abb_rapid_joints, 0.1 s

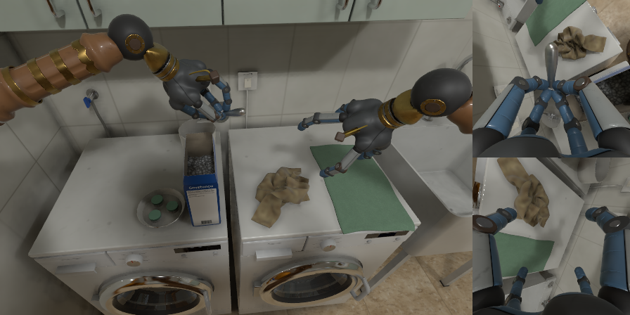R joints 82 83 -76 133 78 -72 72, 622 -329 272, 54 24 -81, 81 -42 42, 176, tips 0 -98 179, 98 0 179, 0 98 179, -98 0 179. L joints 40 90 -75 107 -85 65 -103, 712 -18 332, 24 -58 -78, -97 -21 -14, 5, tips 0 17 177, 20 -1 178, 2 -8 178, -9 2 178. Torso joints 312. Camera 119 -9 711, 72 -7 -69, -9 -100 0
T_ROB_R: MoveAbsJ [82.3,83.0,-76.3,133.2,77.8,-72.2,72.3], vmax, fine, tool0;
T_ROB_R: g_MoveTo 176.0;
T_ROB_R: Set_thumb [0.0,-98.0,178.5];
T_ROB_R: Set_index [97.9,-0.3,179.0];
T_ROB_R: Set_middle [-0.2,97.5,178.7];
T_ROB_R: Set_ring [-97.8,0.3,179.0];
T_ROB_L: MoveAbsJ [40.4,89.9,-75.1,107.1,-85.4,65.2,-103.1], vmax, fine, tool0;
T_ROB_L: g_MoveTo 5.1;
T_ROB_L: Set_thumb [0.0,17.0,176.9];
T_ROB_L: Set_index [19.5,-0.7,177.6];
T_ROB_L: Set_middle [1.7,-7.7,178.3];
T_ROB_L: Set_ring [-8.9,2.0,178.0];
Set_torso [311.8];

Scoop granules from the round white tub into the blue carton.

T_ROB_R: g_MoveTo 176.2;
T_ROB_R: Set_thumb [0.0,-97.5,178.5];
T_ROB_R: Set_index [98.3,-0.3,179.0];
T_ROB_R: Set_middle [-0.2,97.5,178.6];
T_ROB_R: Set_ring [-98.2,0.3,178.9];
T_ROB_L: MoveAbsJ [42.0,89.9,-72.0,109.7,-79.0,68.1,-105.7], vmax, fine, tool0;
T_ROB_L: g_MoveTo 0.0;
T_ROB_L: Set_thumb [0.0,7.4,171.8];
T_ROB_L: Set_index [2.9,-0.4,168.4];
T_ROB_L: Set_middle [-0.2,11.4,166.0];
T_ROB_L: Set_ring [10.8,0.0,165.2];
